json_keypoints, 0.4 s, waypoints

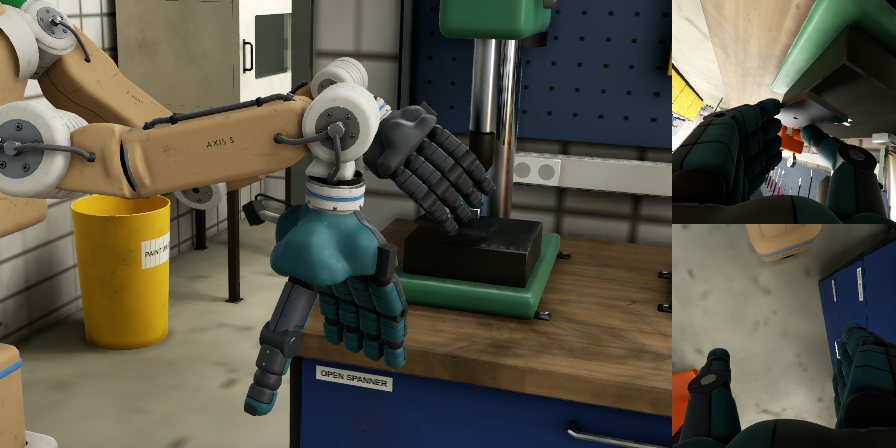R 693 -150 102, -9 1 -100, 28 96 -1, 156, tips 0 -96 181, 43 93 184, 14 93 184, -14 93 184, -43 93 184. L 741 357 170, 74 8 -66, -36 88 -29, 28, tips 0 39 180, 43 -15 183, 14 -15 183, -14 -15 183, -43 -15 183. Camera 1000 -979 501, -32 91 -26, 94 33 2
{"right": {"points": [703.2, -151.4, 222.0, 668.1, -234.4, 103.4, 717.1, -64.9, 101.5], "thumb": [0.0, -95.8, 180.6], "index": [42.7, 92.9, 183.6], "middle": [14.2, 92.9, 183.6], "ring": [-14.2, 92.9, 183.6], "little": [-42.7, 92.9, 183.6]}, "left": {"points": [651.4, 346.4, 249.7, 732.1, 377.6, 163.2, 749.3, 335.5, 177.1], "thumb": [0.0, 38.7, 180.4], "index": [42.7, -14.7, 183.1], "middle": [14.2, -14.7, 183.1], "ring": [-14.2, -14.7, 183.1], "little": [-42.7, -14.7, 183.1]}}

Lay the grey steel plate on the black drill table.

{"right": {"points": [703.2, -151.2, 222.1, 668.2, -234.1, 103.4, 717.2, -64.6, 101.6], "index": [42.7, 92.8, 183.7], "middle": [14.2, 92.8, 183.7], "ring": [-14.2, 92.8, 183.7], "little": [-42.7, 92.8, 183.7]}, "left": {"points": [654.4, 389.5, 243.0, 736.2, 414.6, 157.3, 748.2, 385.5, 166.6], "thumb": [0.0, 17.2, 174.3], "index": [42.7, -7.8, 180.2], "middle": [14.2, -6.3, 180.0], "ring": [-14.2, -6.3, 180.0], "little": [-42.7, -6.3, 180.0]}}
